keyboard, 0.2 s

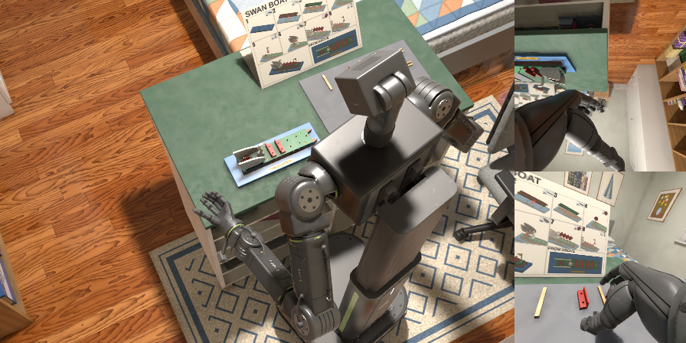R 313 1770 1255, -40 88 25, 18 -19 97, 42, tips 13 2 104, 12 76 105, 6 36 62, -9 34 56, -18 33 50. L -211 1631 704, -85 -28 45, -12 -72 -68, 81, tips 13 10 103, 18 -89 104, 3 -90 105, -11 -90 102, -24 -88 86. Base. Camera 1866, -2 90 44, 100 3 0

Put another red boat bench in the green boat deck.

R> d33 f2 w31 k4 e2 l1
